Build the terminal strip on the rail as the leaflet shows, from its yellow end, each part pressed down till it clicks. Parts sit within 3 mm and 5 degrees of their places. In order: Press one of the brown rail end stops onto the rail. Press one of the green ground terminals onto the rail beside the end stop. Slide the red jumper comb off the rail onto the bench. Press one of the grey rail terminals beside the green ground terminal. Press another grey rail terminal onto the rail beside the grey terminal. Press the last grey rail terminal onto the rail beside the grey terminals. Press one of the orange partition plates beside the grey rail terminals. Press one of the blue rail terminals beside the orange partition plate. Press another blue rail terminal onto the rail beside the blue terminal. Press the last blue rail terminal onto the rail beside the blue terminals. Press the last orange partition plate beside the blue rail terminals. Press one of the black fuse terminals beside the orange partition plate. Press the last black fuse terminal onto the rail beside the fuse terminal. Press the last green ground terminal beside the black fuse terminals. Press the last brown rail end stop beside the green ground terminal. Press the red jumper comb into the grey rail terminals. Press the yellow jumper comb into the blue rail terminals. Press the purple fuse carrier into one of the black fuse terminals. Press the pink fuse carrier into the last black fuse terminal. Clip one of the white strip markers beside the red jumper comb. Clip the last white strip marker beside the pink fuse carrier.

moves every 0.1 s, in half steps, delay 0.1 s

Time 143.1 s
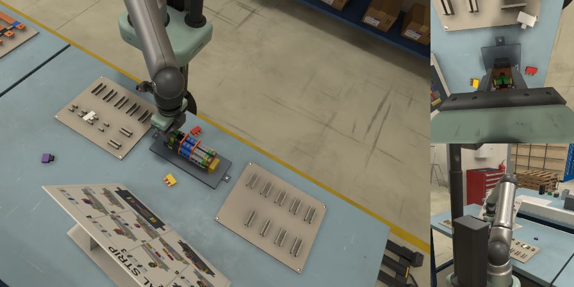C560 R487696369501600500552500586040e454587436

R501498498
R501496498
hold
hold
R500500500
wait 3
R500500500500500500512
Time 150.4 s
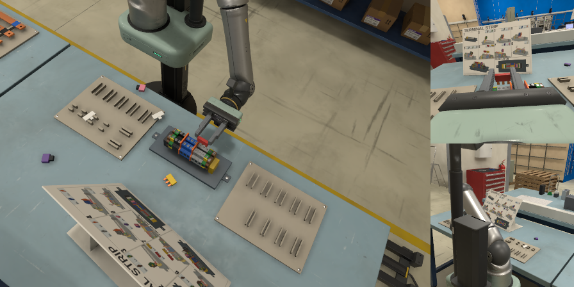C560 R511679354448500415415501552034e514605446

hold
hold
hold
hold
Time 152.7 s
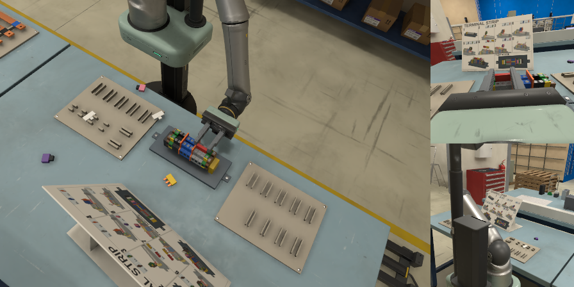C560 R511686354448499414414500552034e516610444

R500498500
hold
hold
R500498500500500500513
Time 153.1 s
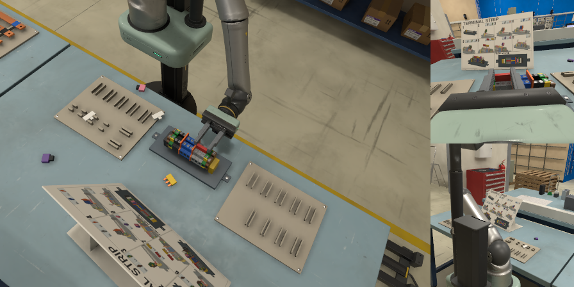C560 R511686354448501414414500552034e516609444

hold
hold
hold
R500490500
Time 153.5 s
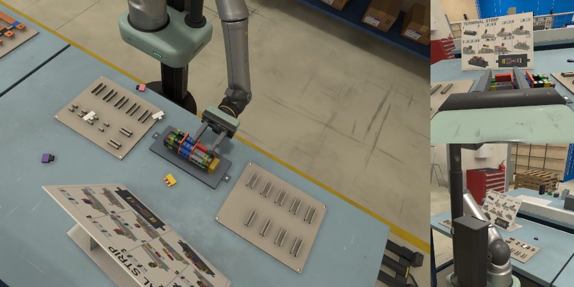C560 R511686354448501414414500552047e515609444

R500470500
R491464499505504499500
R475472495514514496500
R458486489527526490500
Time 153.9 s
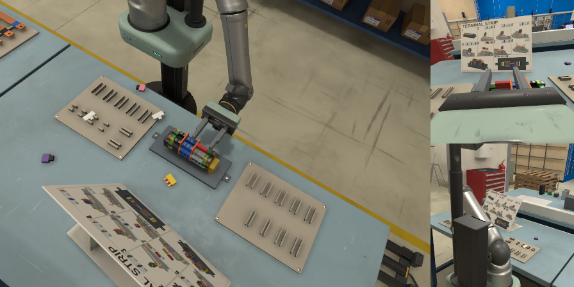C560 R508680353444506417417499556047e512603446

R446502489540534484500
R441512493550536478500
R449520496553536473500
R461526495553532466500
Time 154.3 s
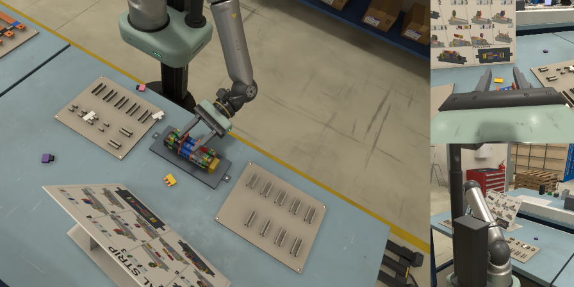C560 R497682352429541443434488574047e500598441

R473532495549526460500
R481532493546522453500
R491536488542518448500
R499540478538514443500
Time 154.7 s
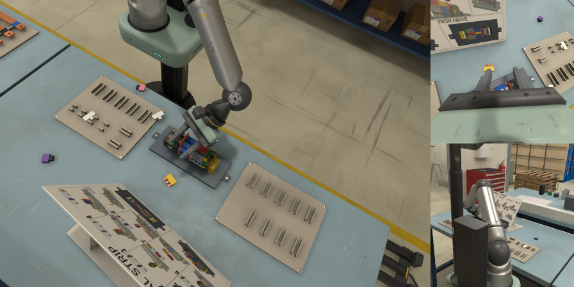C560 R492689350443578475442482579047e484598431

R503542472532510438500
R501542463523508437500
R499544458514506441500
R500546465507504457500
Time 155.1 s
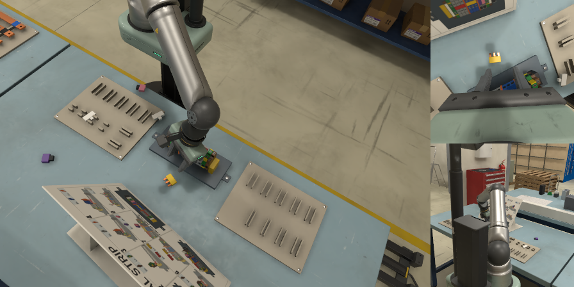C560 R493698342483598494441495581047e466606422

R499550483503502479500
R500540496
R500522500
hold
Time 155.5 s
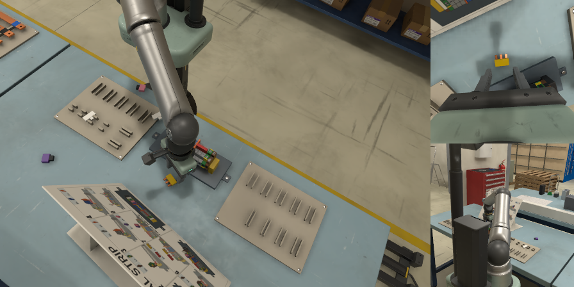C560 R493705340493600495441500581047e462611418

hold
hold
hold
R500514500498498499500
R498526499498496499500
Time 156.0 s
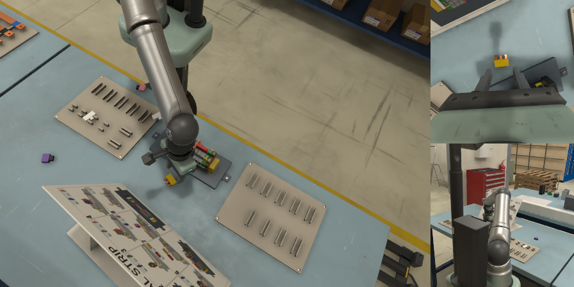C560 R493707340493600494441500581047e462611418

R498530499500496500500
R500524500
R500516500
R500510500
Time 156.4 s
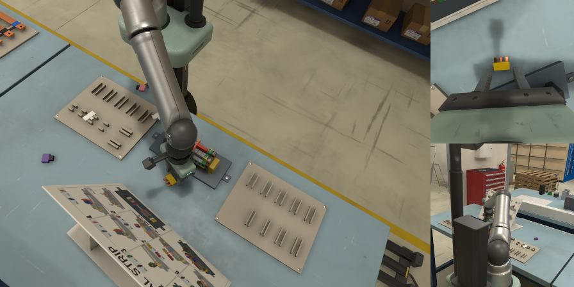C560 R492712340493600494439500580047e462613417

hold
hold
R500500500500500500460
R500500500500500500460
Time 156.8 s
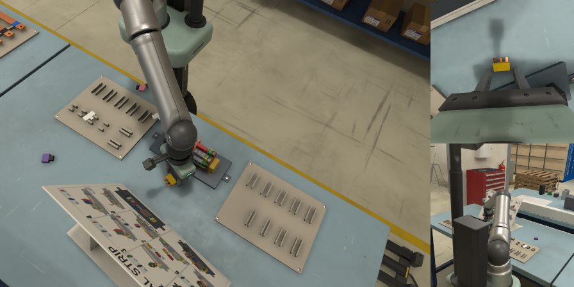C560 R492713340493600494439500580034e462614417

R500500500500500500466
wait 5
R500478500
R500456500498500499500
R503448502494506494500
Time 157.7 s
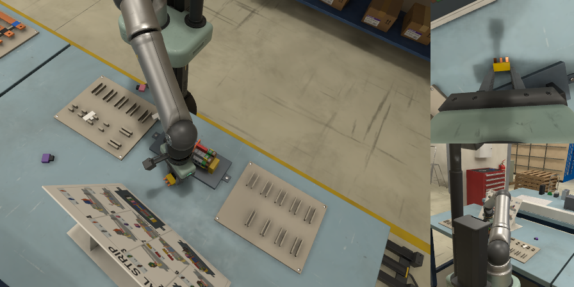C560 R493709340493600494440501580034e462611418

R505452503490512485500
R508460502484526472500
R511470502481538461500
R513474501480546456500
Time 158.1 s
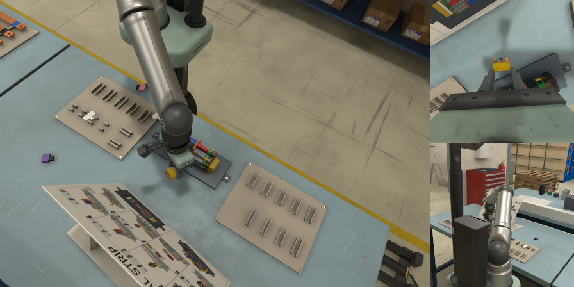C560 R494700340507599484453517587034e454601424

R513474501480550456500
R512472503482552457500
R510472503482554457500
R509472505482554457500
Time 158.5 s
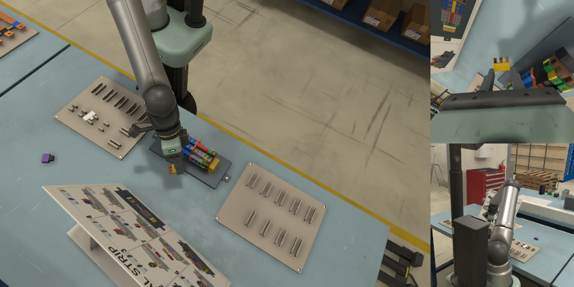C560 R497694341528588462499539592034e448591432

R510474506482556459500
R510474506481556461500
R509472508481556461500
R504474509480558463500
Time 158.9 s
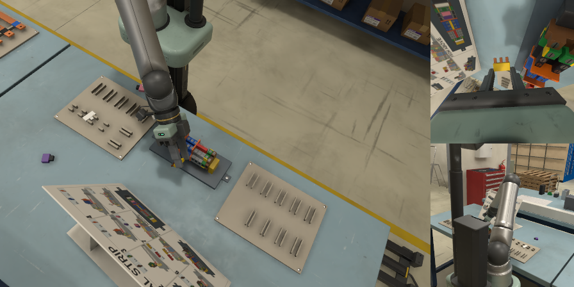C560 R499688342531571438549544575034e453584440

R506474510479558464500
R506474513475558467500
R503476515474560469500
R501476517472560469500e554506504
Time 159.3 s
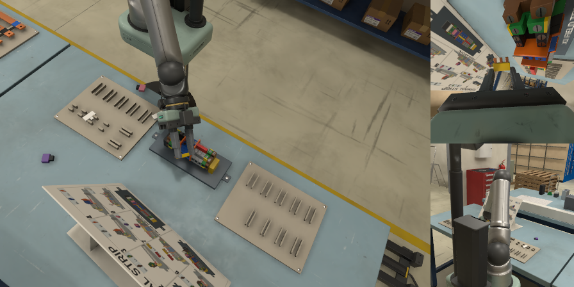C560 R500683345516552416586535538034e467581445

R502476520468558472500e550516495
R503480523466558475500e555526486
R504484525465558477500e561534480
R504486525464556479500
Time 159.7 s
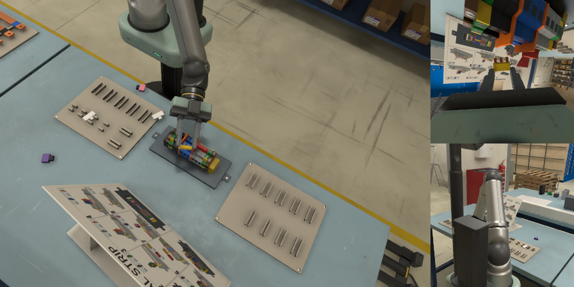C560 R500677350484530406598518489034e479585442

R505488526464554483500
R508496530469546489500
R509504531478534494500
R511522525489516498500
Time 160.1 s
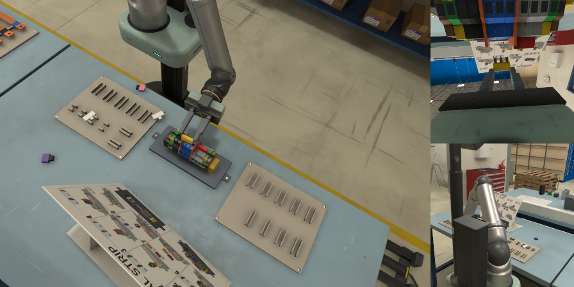C560 R501676356452511413588500452034e491595438

R511536516499502502500
R505528508
hold
hold
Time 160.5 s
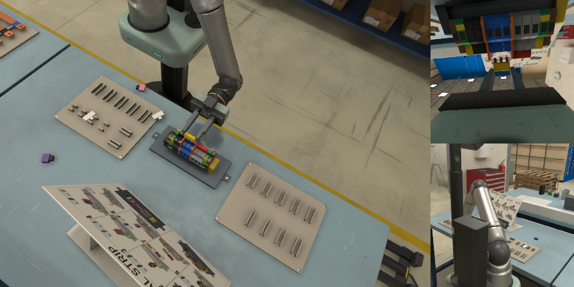C560 R502681359449508415586500448034e494598436

hold
hold
R501504498499500495500
R501506498496500491500
R500510500494500490500
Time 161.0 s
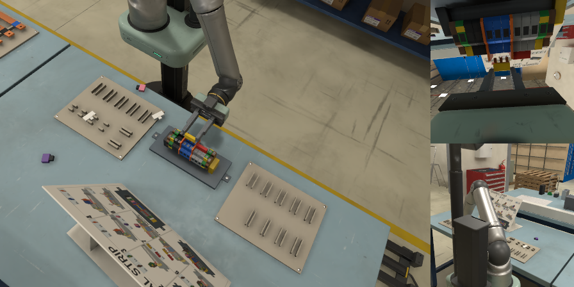C560 R502681359449509415586497448034e493599436

R499510502495500488500
R499510502496500491500
R496508502499500497500
R496506502502500504500
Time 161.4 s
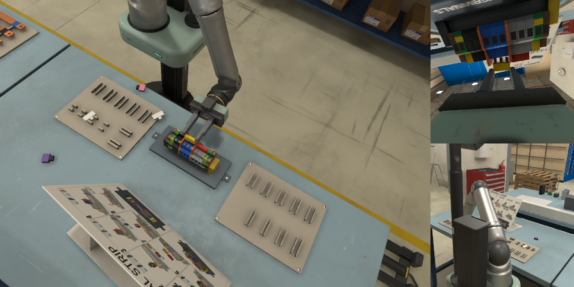C560 R502684360450510414585489449034e493600435

R498502499505500508500
R500500500506500510500
R501502498506500513500
R501504498
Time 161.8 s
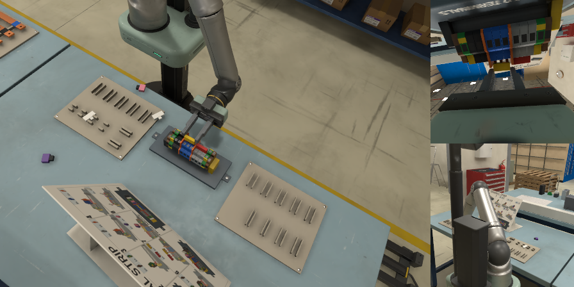C560 R502684359449510414586496449034e494600435

R501508498502500504500
hold
hold
R500500500
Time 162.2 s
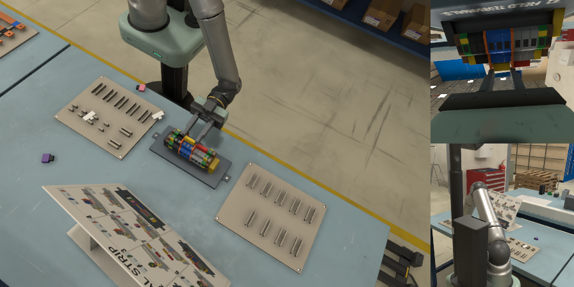C560 R502685359449510415586500449034e494601434

hold
R500500500500500500510
R500500500500500500507
hold
hold
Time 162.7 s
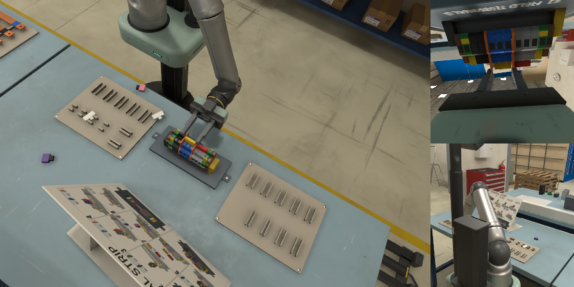C560 R502685359449510415586500449041e494601434

hold
R501492498
R501486498500500500460
R501488498
hold
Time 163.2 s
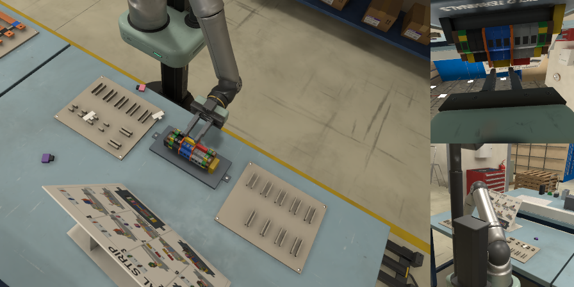C560 R502683359449510415586500449000e494600435

hold
hold
R500504500
R500510500
R500512500
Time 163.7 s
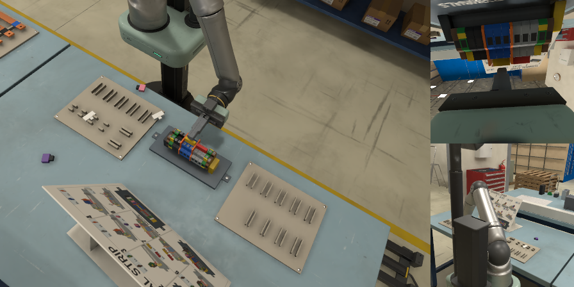C560 R502684359449510415586500449000e494600435

R500510500
R500510500
R500516500
R500520500
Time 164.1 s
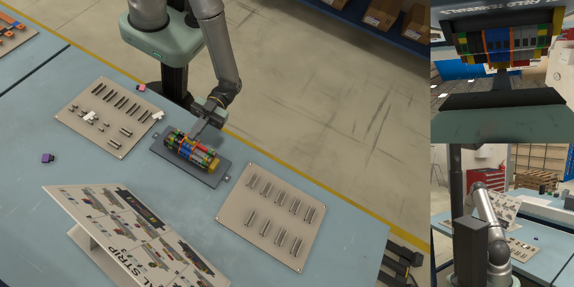C560 R502685359449509415586499448000e495602434

R499522502
R501522503
R501520503
R499508502
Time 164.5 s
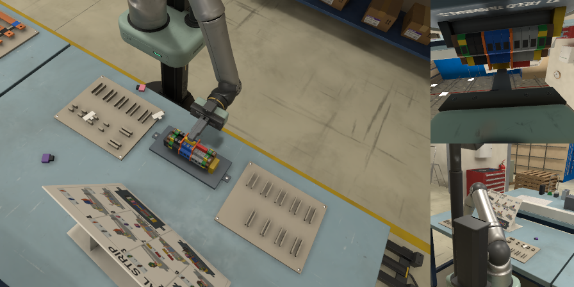C560 R502685359449507414586499448000e496603434

R499496502
R500492500
hold
hold
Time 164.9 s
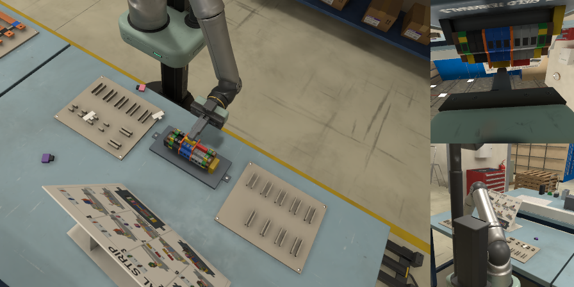C560 R502684359449510415586500449000e494601435

hold
R497482501
R489466498498502499500
R463468496500506500500
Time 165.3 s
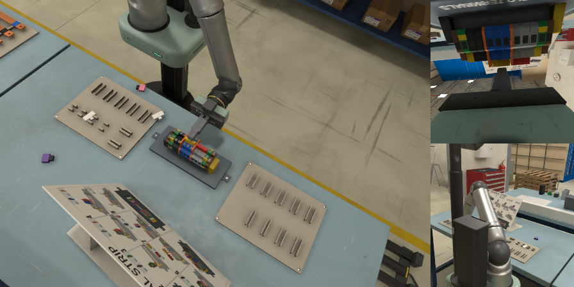C560 R502681359449510415586500448000e493598436

R435482492503508502500
R417496488517498507500
R411506485532484512540
R414512484546472516500
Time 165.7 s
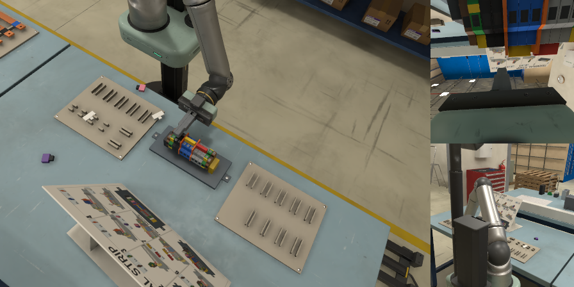C560 R487679357448515416586507449000e482590439

R420516485553464517500
R423518489553460517500
R420520490553458517500
R417520491552454519500
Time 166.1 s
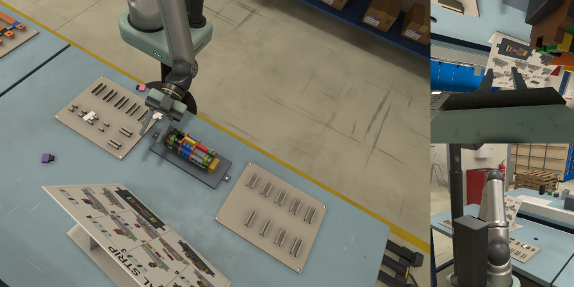C560 R469682354468543416592533481040e466579447

R416520492549452520500
R418520493547452519500
R421522493544450519500
R421520495543446518500
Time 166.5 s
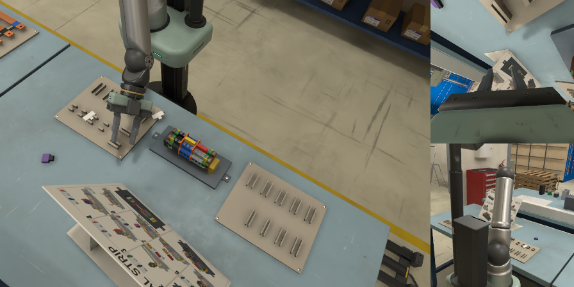C560 R451686352488569428584545529040e453576451

R423520496541446517500
R423518496538444518500
R426520496538444518500
R427518498536444517500e453536465
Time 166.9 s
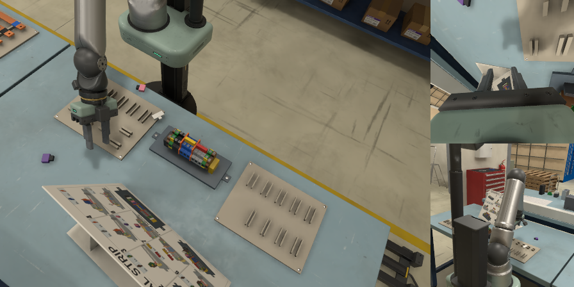C560 R434691352503587451556539573040e438580447

R428518499536444517500
R429518502538444518500
R426518500538446518500
R422518498537454515500
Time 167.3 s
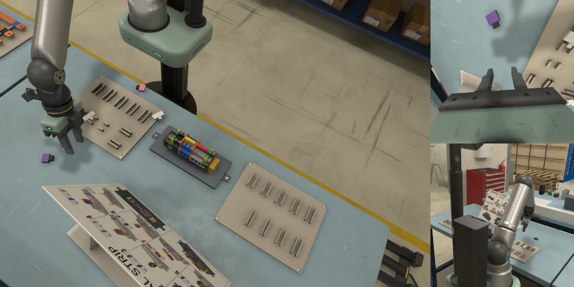C560 R417694352506598480514519597040e430591437

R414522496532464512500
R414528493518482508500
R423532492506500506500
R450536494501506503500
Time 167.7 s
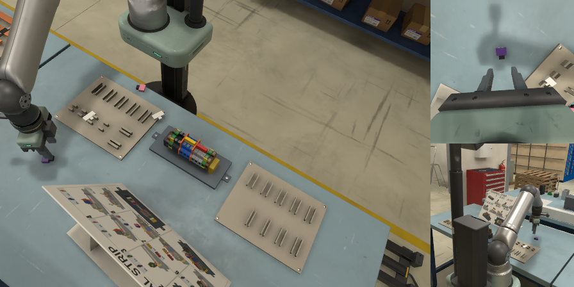C560 R399700351501600500492500600040e423605429

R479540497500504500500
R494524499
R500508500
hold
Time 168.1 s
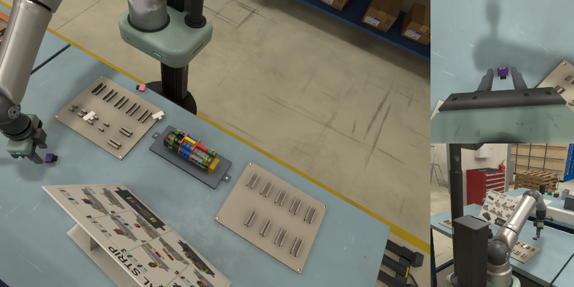C560 R394706350500600500495500600040e421608427

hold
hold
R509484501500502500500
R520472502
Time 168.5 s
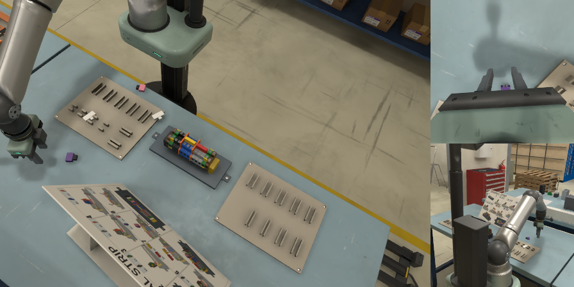C560 R394706351500600500495500600040e421607428

R527478505500502500500
R529494506500504500500
R521512503
R511528502
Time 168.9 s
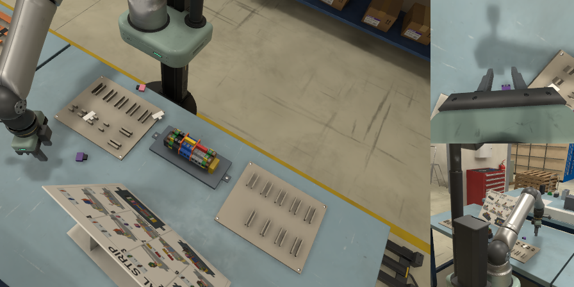C560 R400702351500600500497500600040e424604429

R500524500
R500508500
hold
hold
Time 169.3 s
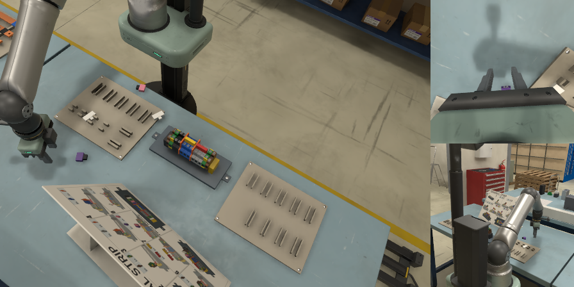C560 R401706351500600500497500600040e424605428

hold
R507482500
R520466502
R547462507
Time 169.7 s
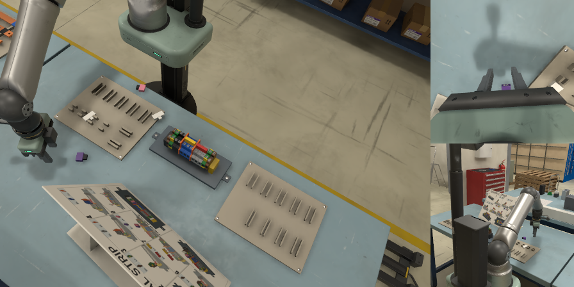C560 R403702351500600500497500600040e425603429

R569470508500502500500
R570492507
R557516506
R535534504
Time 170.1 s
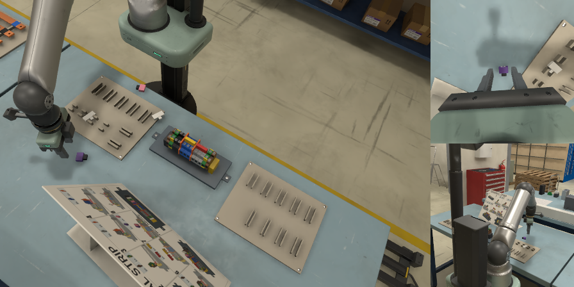C560 R417700353500600500498500600040e432598431

R515540502
R504528500
hold
R500500500
